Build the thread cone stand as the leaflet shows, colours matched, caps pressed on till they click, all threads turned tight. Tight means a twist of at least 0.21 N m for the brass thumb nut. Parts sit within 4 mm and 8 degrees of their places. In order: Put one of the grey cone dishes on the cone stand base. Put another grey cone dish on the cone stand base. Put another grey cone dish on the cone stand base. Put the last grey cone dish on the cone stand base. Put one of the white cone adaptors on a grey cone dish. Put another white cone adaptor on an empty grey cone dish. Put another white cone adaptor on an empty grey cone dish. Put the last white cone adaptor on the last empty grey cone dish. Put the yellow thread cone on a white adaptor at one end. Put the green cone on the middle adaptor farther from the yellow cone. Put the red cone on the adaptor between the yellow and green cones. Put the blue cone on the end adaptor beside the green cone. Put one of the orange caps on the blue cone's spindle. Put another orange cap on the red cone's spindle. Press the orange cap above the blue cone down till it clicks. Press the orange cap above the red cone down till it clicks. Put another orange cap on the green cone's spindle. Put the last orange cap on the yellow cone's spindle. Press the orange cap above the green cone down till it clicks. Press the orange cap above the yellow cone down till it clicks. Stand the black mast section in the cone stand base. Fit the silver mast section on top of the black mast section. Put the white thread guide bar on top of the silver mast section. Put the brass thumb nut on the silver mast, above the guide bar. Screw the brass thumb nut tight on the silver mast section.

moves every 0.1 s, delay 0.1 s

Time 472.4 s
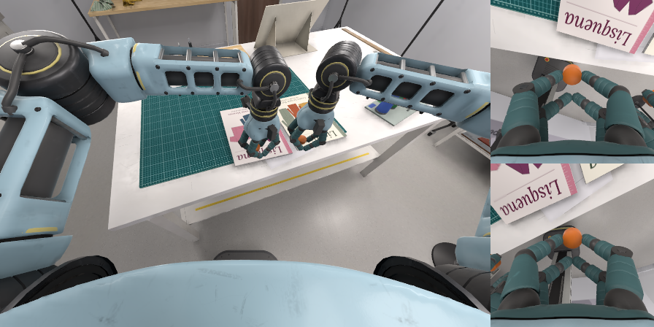C558 R546596329500600500600500491022t519481631i519520631m481507627r481493627e608541285 L512596322499600499587501549022t518519631i519480631m481493627r481507627e438533303 E500557

B518433514
B518432514
B519432514
B519431515
B519430515
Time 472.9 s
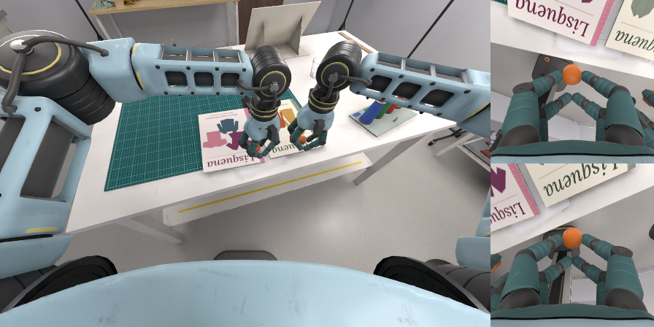C558 R546596329500600500600500491022t519481631i519520631m481507627r481493627e608541285 L512596322499600499587501549022t518519631i519480631m481493627r481507627e438533303 E500557

B519429514
B519430514
B519430515
B519430515
B519430515
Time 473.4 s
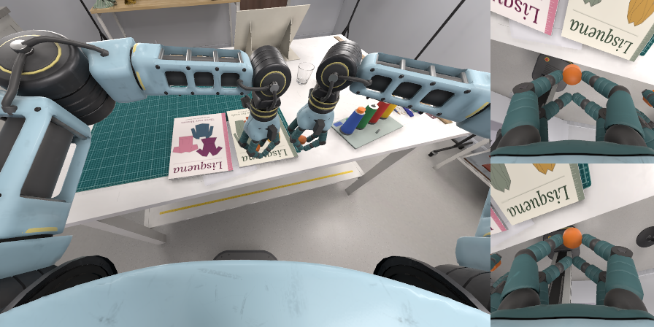C558 R545596329500600500600500491022t519481631i519520631m481507627r481493627e608541285 L512596322499600499587501549022t518519631i519480631m481493627r481507627e438533303 E500557

B519430514
B519430514
B519431514
B518432514
B518433514
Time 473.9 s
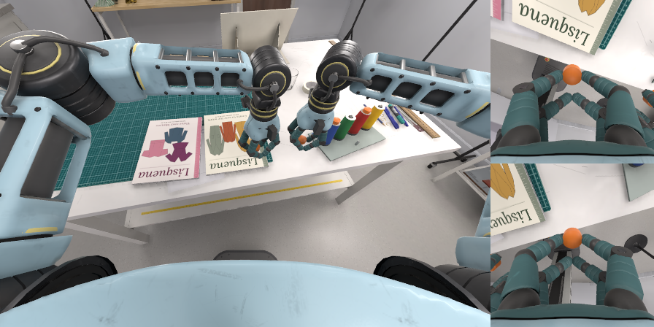C558 R545596329500600500600500491022t519481631i519520631m481507627r481493627e608541285 L512596322499600499587501549022t518519631i519480631m481493627r481507627e438533303 E500557

B518435514
B518436514
B517437513
B517438513
B516440512
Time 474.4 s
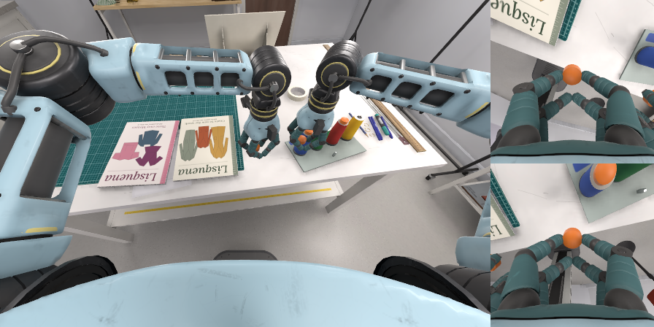C558 R545596329500600500600500491022t519481631i519520631m481507627r481493627e608541285 L512596322499600499587501549022t518519631i519480631m481493627r481507627e438533303 E500557

B516441512
B515443512
B515445512
B514448511
B513450510
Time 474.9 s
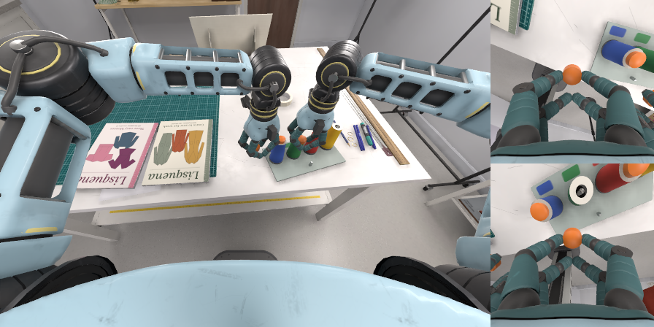C558 R545596329500600500600500491022t519481631i519520631m481507627r481493627e608541285 L512596322499600499587501549022t518519631i519480631m481493627r481507627e438533303 E500557

B513452510
B512454510
B512456509
B511459508
B510462508
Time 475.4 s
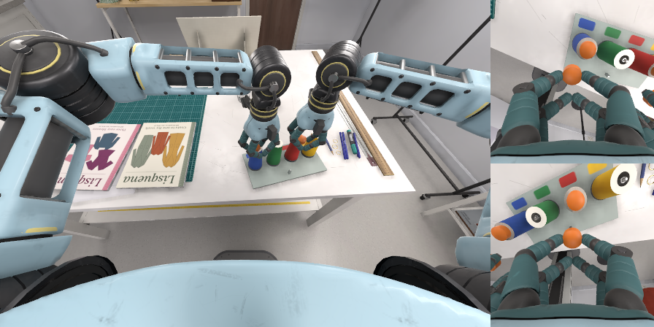C558 R545596329500600500600500491022t519481631i519520631m481507627r481493627e608541285 L512596322499600499587501549022t518519631i519480631m481493627r481507627e438533303 E500557

B509465507
B509467507
B508470506
B507473506
B506476505
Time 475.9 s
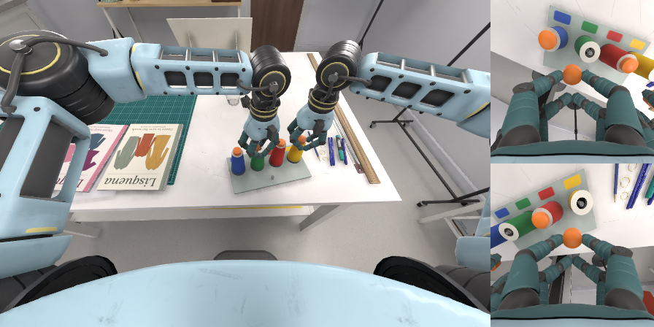C558 R545596329500600500600500491022t519481631i519520631m481507627r481493627e608541285 L512596322499600499587501549022t518519631i519480631m481493627r481507627e438533303 E500557

B506479504
B505482504
B504485503
B503489502
B502492502
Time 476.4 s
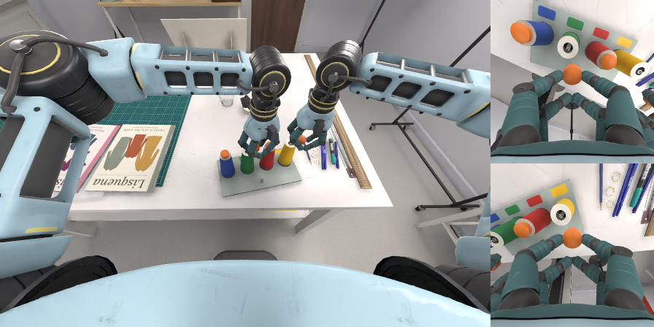C558 R545596329500600500600500491022t519481631i519520631m481507627r481493627e608541285 L512596322499600499587501549022t518519631i519480631m481493627r481507627e438533303 E500557

B501495501
hold
hold
hold
R488500507 L487500507
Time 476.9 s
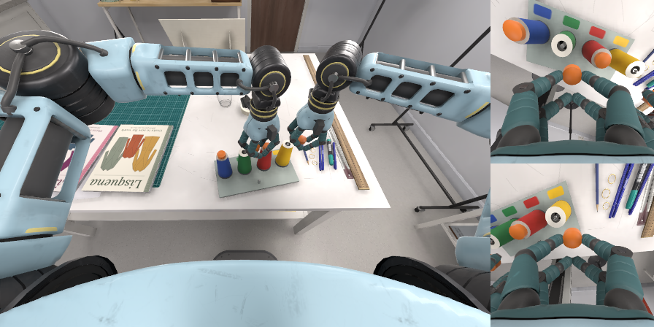C558 R545596329500600500600500491022t519481631i519520631m481507627r481493627e608541285 L512596322499600499587501549022t518519631i519480631m481493627r481507627e438533303 E500557

R478502514500499500500 L477503513500499499500
R475510516 L474511515
R479517513501499500500 L478518512
R488516506 L487516506
L495509501
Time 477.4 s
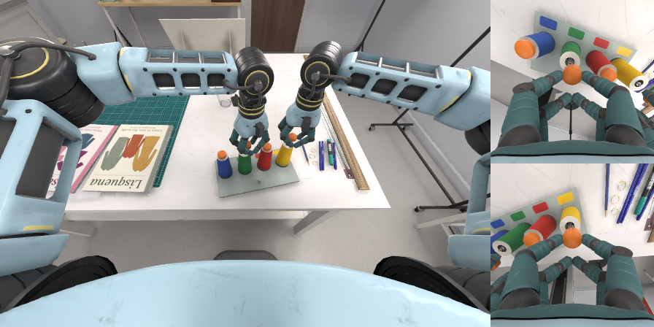C558 R539600334500600500600500492022t519481631i519520631m481507627r481493627e602542291 L505600327500600499587500550022t518519631i519480631m481493627r481507627e432536303 E500557

hold
R500500498
hold
hold
hold
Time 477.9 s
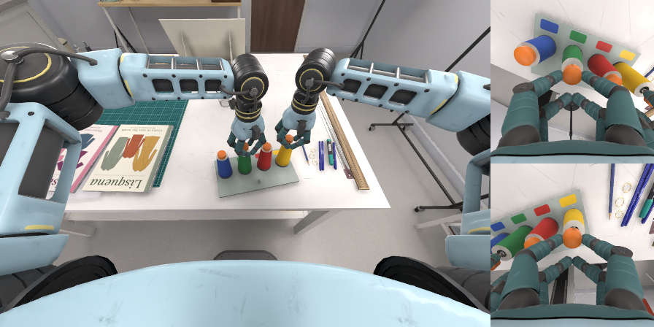C558 R538601335499600501600501492022t519481631i519520631m481507627r481493627e601543292 L504601327500600499587500550022t518519631i519480631m481493627r481507627e431536303 E500557

hold
L498499499
hold
hold
hold
Ri500487496
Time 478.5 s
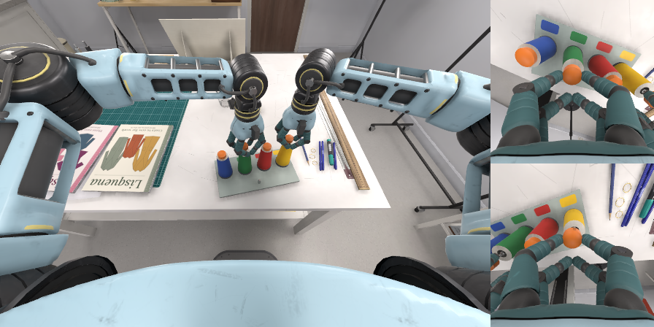C558 R538601335499600501600501492022t519481631i519520631m481507627r481493627e602543291 L503601327500600499587500550022t518519631i519480631m481493627r481507627e431536303 E500557

hold
hold
R501501498 L501501498
R502502498500500501500 L502502497
R502506498 L502506497
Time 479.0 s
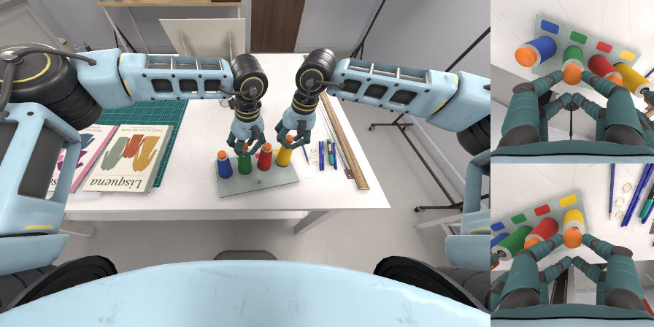C558 R538602334499600501600501492023t519481631i519520631m481507627r481493627e602543291 L503601327500600499587500550022t518519631i519480631m481493627r481507627e431536303 E500557

R501509499 L501509498
R500511499 L500511499
R499510499t500507498i500489497m500499500r500501500 L500511499t500494499i500512496
R499507499t500502499i500496499m500499500r500501500 Lt500498500i500504499m500501500
Rt500499500i500501500m500501500r500499500 Lt500501500i500499500m500499500r500501500
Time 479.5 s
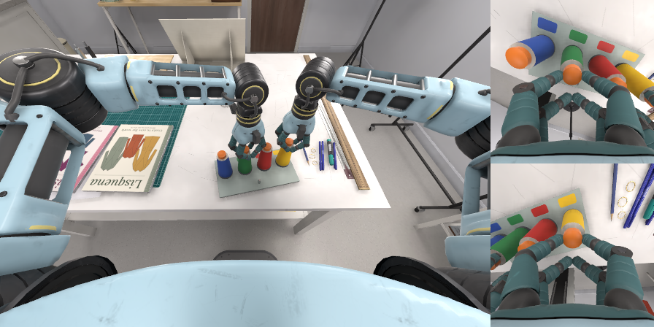C558 R538605334498600500600502492023t519481631i519520631m481507627r481493628e602544291 L504605327500600499587501550023t518520631i519480631m481493627r481507627e432538303 E500557

Rt500497500i500503500m500503500r500497500 Lt500503499i500496500m500497500r500503500
Rt500495500i500505500m500506500r500494500 L499500499t500505499i500495499m500494500r500506500
Rt500494500i500506500m500512502r500488502 Lt500505500i500495500m500488502r500512502
Rt500497500i500502500m500512503r500488503 Lt500502500i500498500m500488503r500512503
Ri500499500m500510503r500490503 Lm500490503r500511503
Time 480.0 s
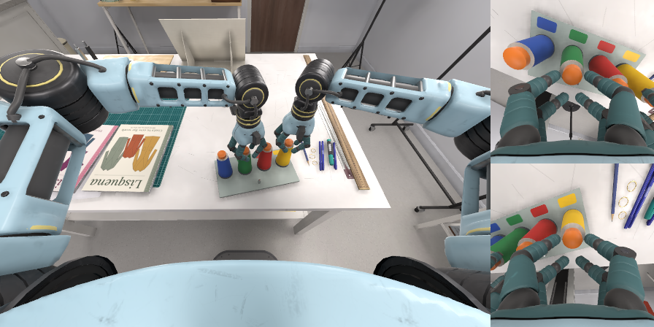C558 R538606334499600501600502492035t519475631i519526631m481515629r481485629e602545291 L504606327500600499587500550034t518525631i519475631m481485628r481515628e432539303 E500557

R500498499t500501500i500498500m500507502r500493502 Lm500493502
R500494499 L499495499r500504501
R500490499t500505500i500495500m500496500r500504500 L499490498t500496501i500505500m500504501r500496501
R499487499500500499500i500495500m500496500r500505500 L499487498m500504500r500496500
R499488499499500498500t500505500i500495500m500495500 L499488498t500495500i500505500m500505500r500495500
